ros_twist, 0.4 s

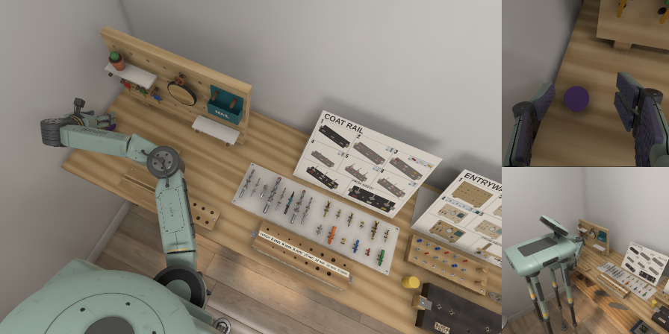R 629 612 113, 70 16 -69, 23 -97 0, 74. Base. Camera 278 -110 1100, 39 11 -92, 43 -90 7

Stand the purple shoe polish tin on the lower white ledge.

twist: {linear: {x: -0.038, y: 0.021, z: -0.100}, angular: {x: -0.02, y: 0.04, z: 0.09}}
gripper: {position: 0.074}
cmd_vel: {linear: {x: 0.000, y: 0.000}, angular: {z: 0.000}}
